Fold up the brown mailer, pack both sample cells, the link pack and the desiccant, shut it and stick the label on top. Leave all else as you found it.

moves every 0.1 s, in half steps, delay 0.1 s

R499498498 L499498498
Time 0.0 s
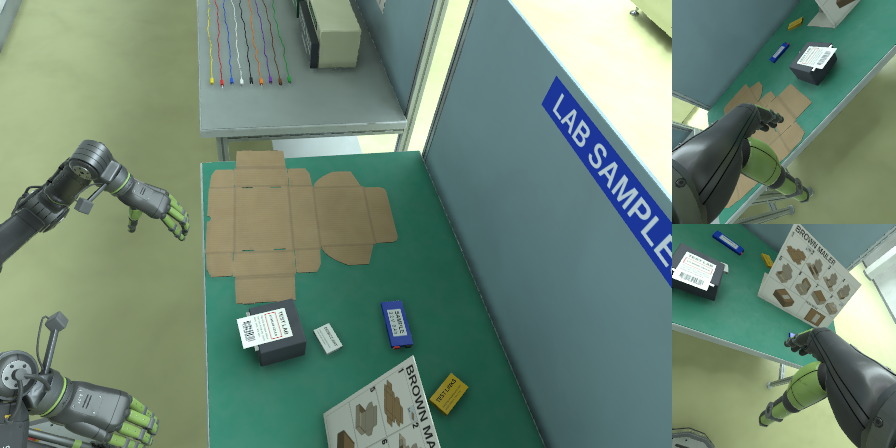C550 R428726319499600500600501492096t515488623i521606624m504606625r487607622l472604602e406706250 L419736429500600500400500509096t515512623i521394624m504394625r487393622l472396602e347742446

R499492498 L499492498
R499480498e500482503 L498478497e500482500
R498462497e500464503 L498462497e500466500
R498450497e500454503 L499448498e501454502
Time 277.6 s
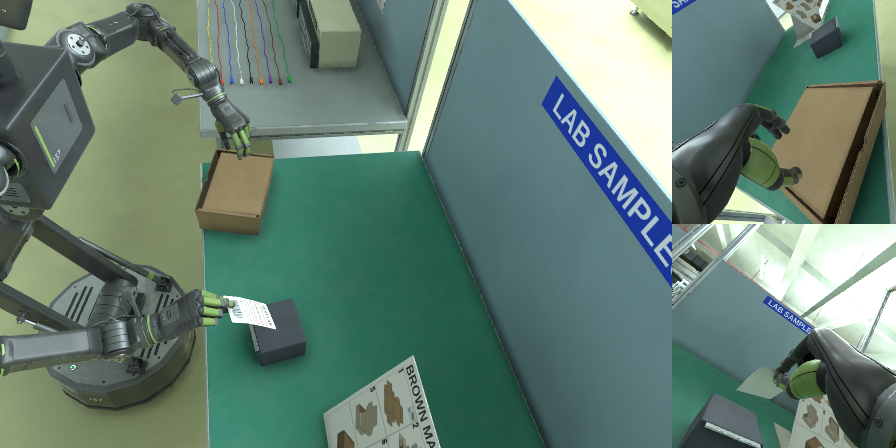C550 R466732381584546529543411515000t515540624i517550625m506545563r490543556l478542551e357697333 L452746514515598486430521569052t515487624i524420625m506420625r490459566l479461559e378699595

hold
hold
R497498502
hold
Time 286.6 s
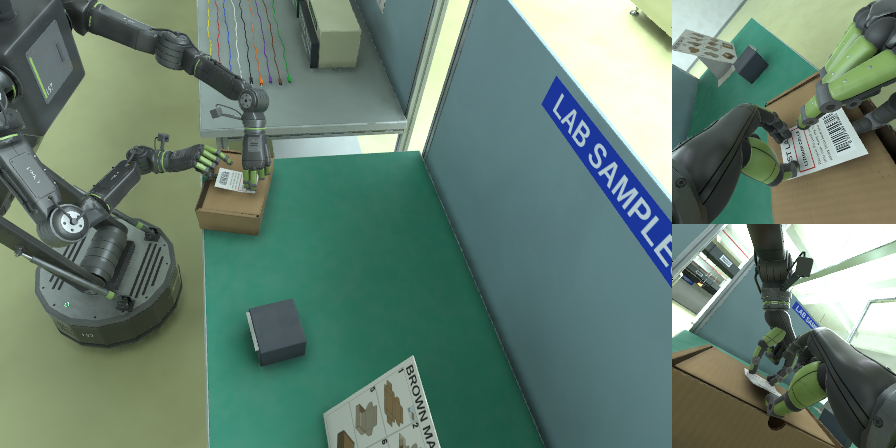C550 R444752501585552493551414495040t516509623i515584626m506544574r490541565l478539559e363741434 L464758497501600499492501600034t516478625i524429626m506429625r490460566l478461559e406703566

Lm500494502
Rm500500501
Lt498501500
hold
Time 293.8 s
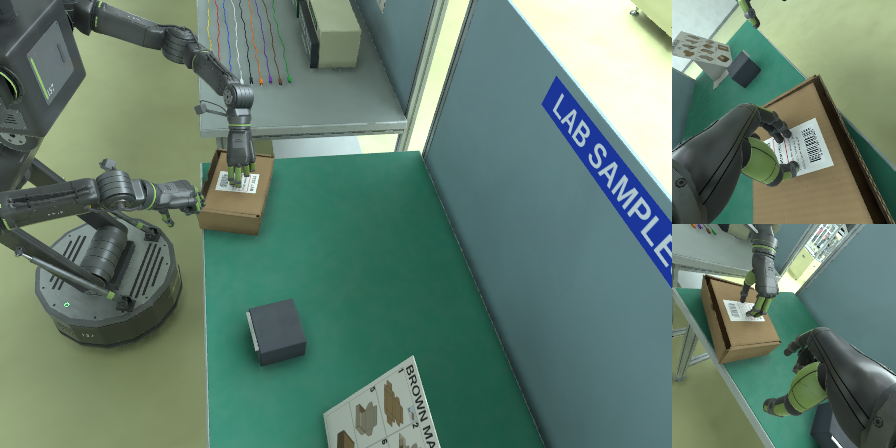C550 R432734445513598512575483563049t515503625i515590626m506544575r490540566l478540559e340684393 L453756498500600500491500600035t515478625i524428625m507428626r490459566l478461560e406707581

L454510506
L475524504
L491532502
L498532501
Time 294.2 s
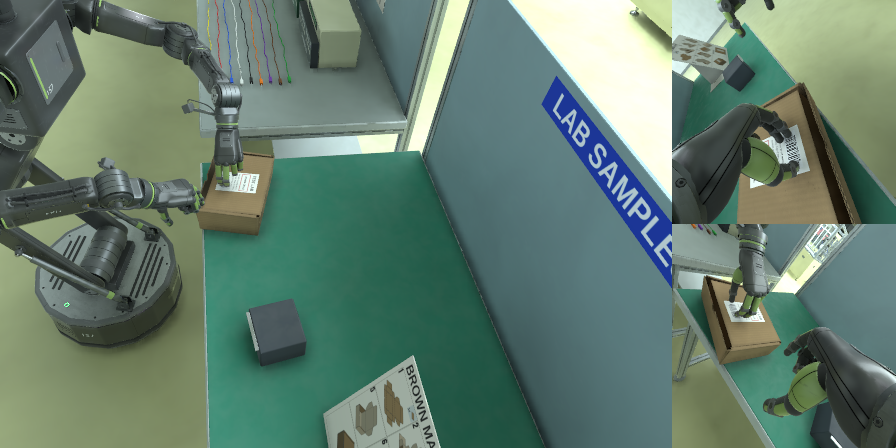C550 R431734445513598511575483563049t515503625i515590626m506544575r490540566l478540559e340684393 L445758499500600500491500600035t515478625i524428625m507428626r490459566l479461560e405708587

L498524504m499499500
Lm499498501
Lt500499500
Lm500498501
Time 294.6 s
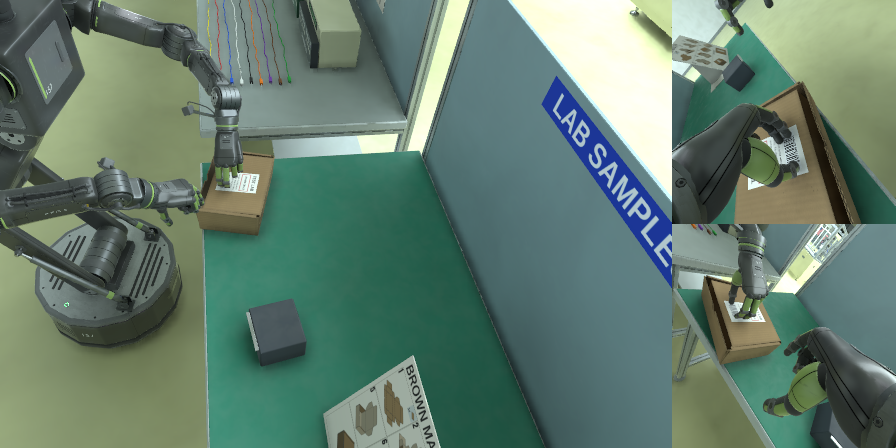C550 R431734445513598512575482563049t515503625i515590626m506544575r490540566l478540559e340684393 L445759498501600499491501600035t515479624i524428625m506430625r490459566l479461560e405709587

Li499500501m500497501
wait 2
L499516506t500498500m500497501
L499506506
R501498502 L499498506i500499500
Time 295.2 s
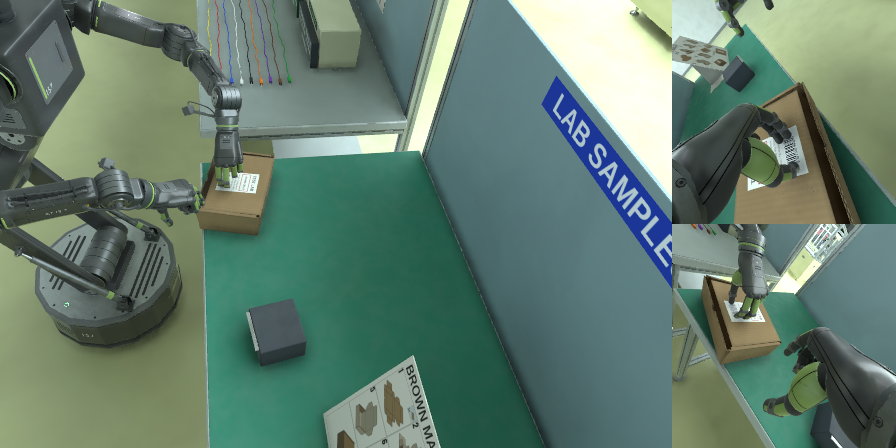C550 R431734445513598512575483563049t515503625i515590626m506544575r490540566l478540559e340684393 L445759498500600499491501600035t515479624i523429626m506429625r490459566l479461560e405709587

L499490506m500497501
L498480504m500498501
L495470504t500501500m500500501
L497448512m500502500
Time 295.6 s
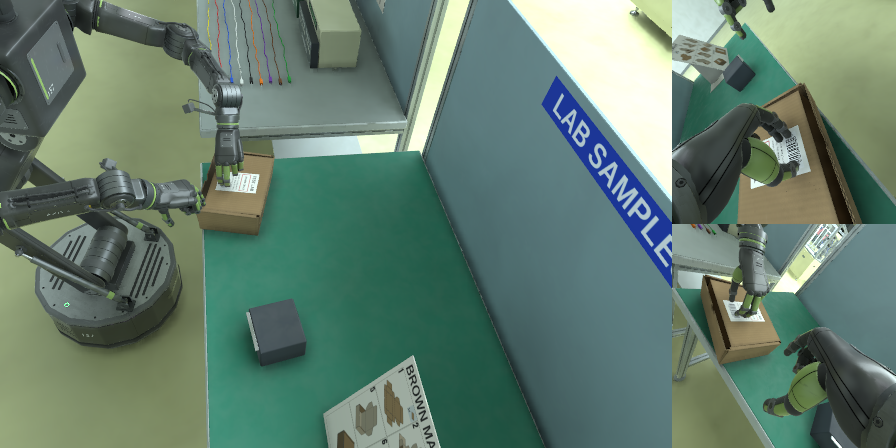C550 R432734445513598512575483563049t515503625i515590626m506544575r490540566l478540559e340684393 L445756499500600500491500600035t515477624i523428626m506426626r490459566l479461560e405708587

L498428530500498500500t500505500i500496500m500498499
L496434565496484498500e495470573
L491454602492470496500t500505500i500495500m500495500e477482613
L487466625489462496500t500506500i500494500m500494500e456492635
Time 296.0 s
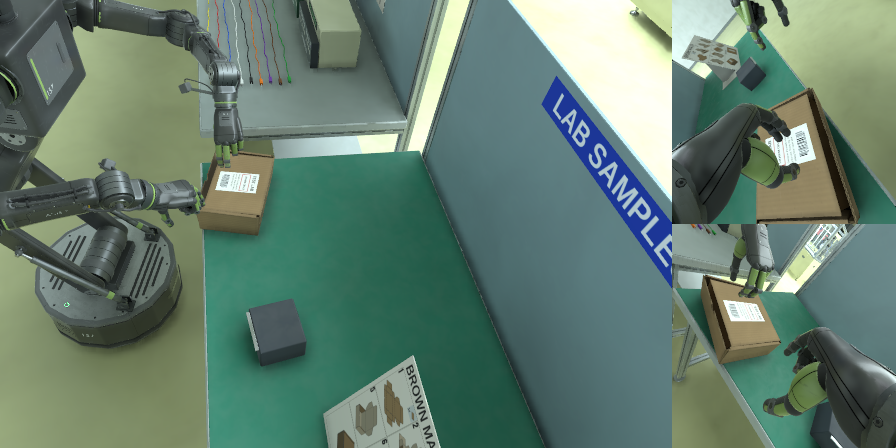C550 R432734445513598512575482563049t515503625i515590626m506544575r490540566l478540559e340684393 L445744508501600499483502599042t515482624i523424626m506424625r490459566l479461560e405702596

L485468632486458496500e441492634
L485470632488458497500t500509500i500492500m500492500
L486470629489460496500t500505500i500496500m500496500
L486472629489460496500t500510500i500491500m500491500
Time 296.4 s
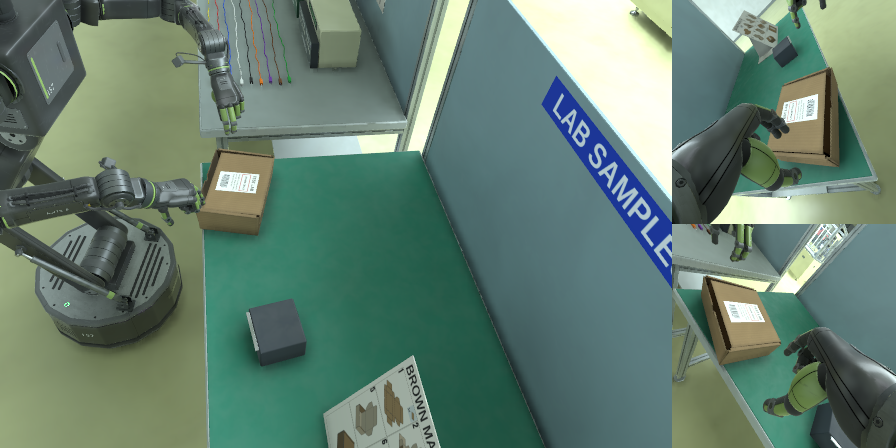C550 R432734445513598511575483563049t515503625i515590626m506544575r490540566l478540559e340684393 L443737536507599490455512588057t515489624i523417626m506417625r490459566l479461560e393700625

L488474622490462497500
L492482576494476499500
L497492528
hold
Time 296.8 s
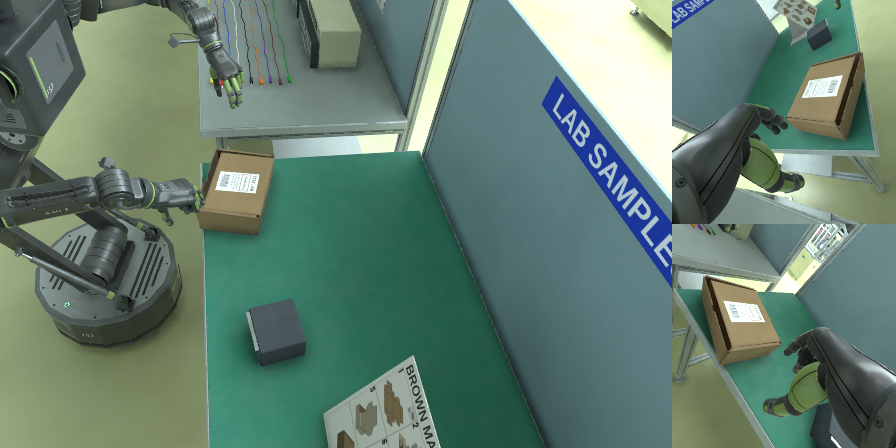C550 R431734446513598511575483563049t515503625i515590626m506544575r490540566l478540559e340684393 L441733556511598486437518575072t515497624i523410626m506410625r490459566l479461560e376697642

L500500497502500499500
hold
L496498501500500500500
hold
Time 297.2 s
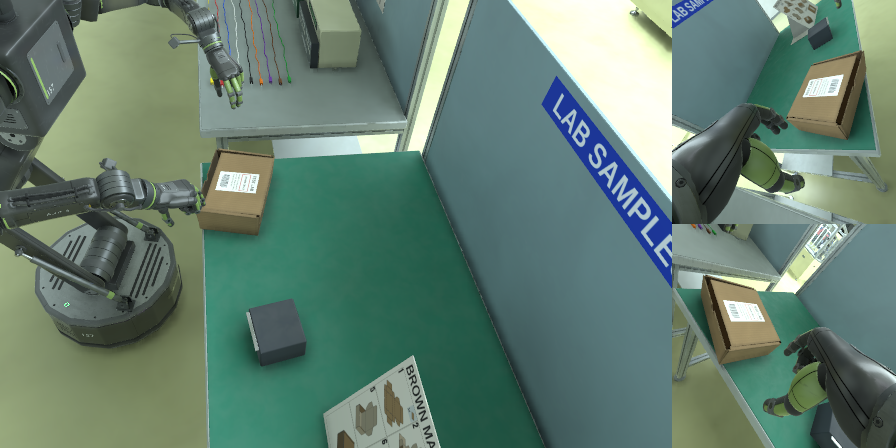C550 R432734445513598512575483563049t515503625i515590626m506544575r490540566l478540559e340684393 L441733556511598487437517575073t515497624i523410626m506410625r490459566l479461560e376697643

hold
hold
hold
hold
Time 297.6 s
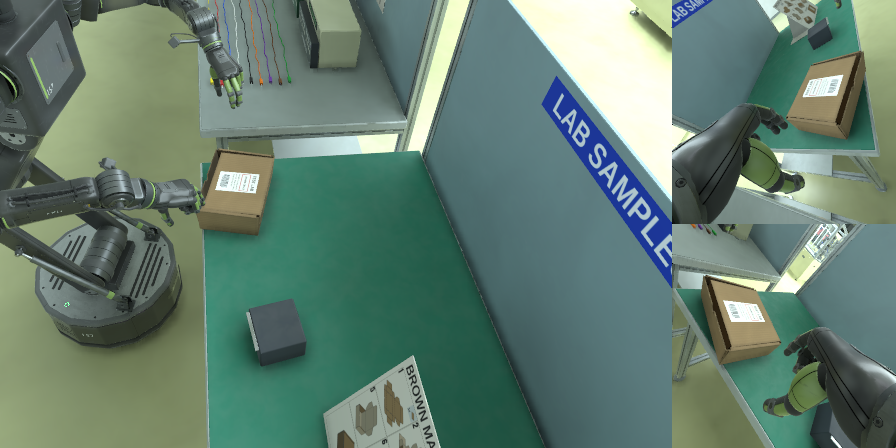C550 R432734445513598511575483563049t515503625i515590626m506544575r490540566l478540559e340684393 L441733556511599487437517575073t515497624i523410626m506410625r490459566l479461560e376697643

hold
hold
hold
hold
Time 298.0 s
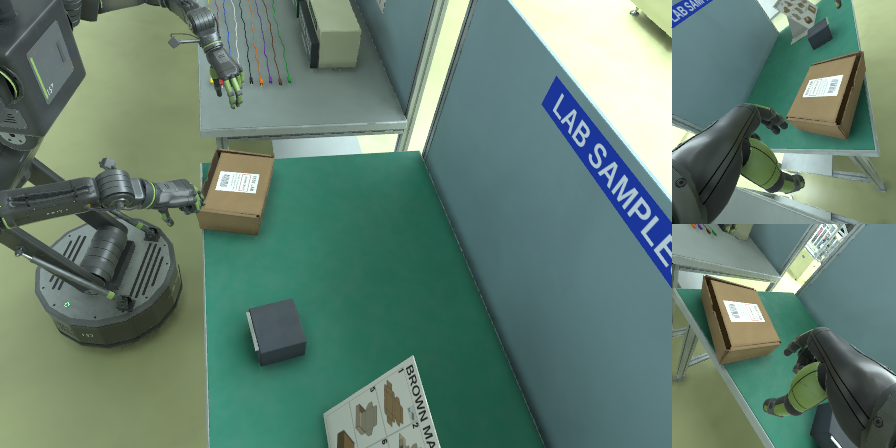C550 R432734445513598512575483563049t515503625i515590626m506544575r490540566l478540559e340684393 L441733556511599487437517575073t515497624i523410626m506410625r490459566l479461560e376697643

done
